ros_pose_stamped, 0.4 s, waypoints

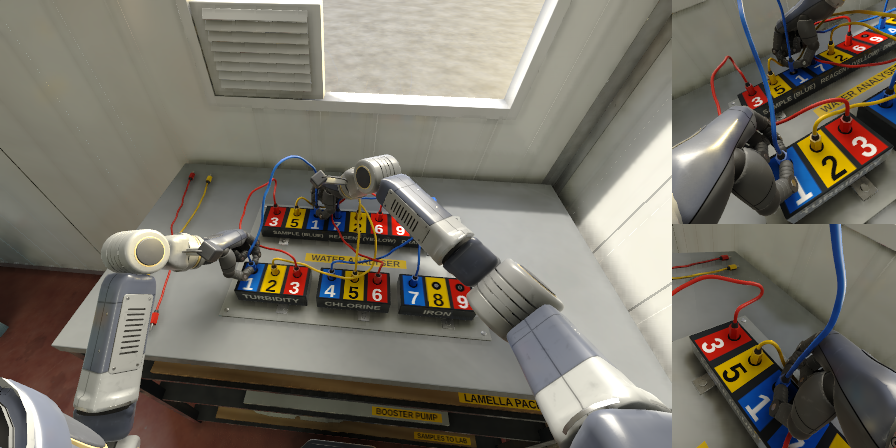R 640 105 853, -11 32 -94, 88 47 6, 2, tips 19 34 107, 18 57 109, 7 45 63, -10 43 56, -22 42 51. L 459 216 853, -2 -38 -93, -98 18 -5, 2, tips 19 -35 107, 18 -58 109, 6 -45 63, -10 -43 56, -22 -42 51. Base. Camera 110 8 1387, 68 6 -73, 9 -100 0
right_pose: {position: {x: 0.6397, y: 0.1051, z: 0.8535}, orientation: {x: -0.504, y: -0.846, z: -0.112, w: 0.132}}
right_gripper: {position: 0.0019}
right_thumb: {thumb_x: 0.0193, thumb_y: 0.0343, thumb_z: 0.1068}
right_index: {index_x: 0.0183, index_y: 0.0573, index_z: 0.1090}
right_middle: {middle_x: 0.0066, middle_y: 0.0452, middle_z: 0.0626}
right_ring: {ring_x: -0.0100, ring_y: 0.0429, ring_z: 0.0556}
right_little: {little_x: -0.0218, little_y: 0.0417, little_z: 0.0507}
left_pose: {position: {x: 0.4591, y: 0.2161, z: 0.8526}, orientation: {x: 0.626, y: -0.755, z: 0.143, w: 0.130}}
left_gripper: {position: 0.0016}
left_thumb: {thumb_x: 0.0188, thumb_y: -0.0347, thumb_z: 0.1068}
left_index: {index_x: 0.0182, index_y: -0.0577, index_z: 0.1091}
left_middle: {middle_x: 0.0064, middle_y: -0.0450, middle_z: 0.0627}
left_ring: {ring_x: -0.0099, ring_y: -0.0429, ring_z: 0.0561}
left_little: {little_x: -0.0220, little_y: -0.0416, little_z: 0.0507}
base: {forward: 0.0000, left: 0.0000, turn_left: 0.000}

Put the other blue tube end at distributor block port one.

right_pose: {position: {x: 0.6386, y: 0.1045, z: 0.8432}, orientation: {x: -0.505, y: -0.846, z: -0.107, w: 0.134}}
right_gripper: {position: 0.0000}
right_thumb: {thumb_x: 0.0216, thumb_y: 0.0620, thumb_z: 0.0862}
right_index: {index_x: 0.0256, index_y: 0.0289, index_z: 0.0859}
right_middle: {middle_x: 0.0067, middle_y: 0.0444, middle_z: 0.0631}
right_ring: {ring_x: -0.0101, ring_y: 0.0431, ring_z: 0.0552}
right_little: {little_x: -0.0214, little_y: 0.0417, little_z: 0.0507}
left_pose: {position: {x: 0.4590, y: 0.2154, z: 0.8486}, orientation: {x: 0.626, y: -0.755, z: 0.141, w: 0.133}}
left_gripper: {position: 0.0000}
left_thumb: {thumb_x: 0.0219, thumb_y: -0.0624, thumb_z: 0.0861}
left_index: {index_x: 0.0256, index_y: -0.0294, index_z: 0.0861}
left_middle: {middle_x: 0.0065, middle_y: -0.0443, middle_z: 0.0635}
left_ring: {ring_x: -0.0100, ring_y: -0.0431, ring_z: 0.0561}
left_little: {little_x: -0.0217, little_y: -0.0417, little_z: 0.0507}
base: {forward: -0.0001, left: -0.0002, turn_left: 0.000}
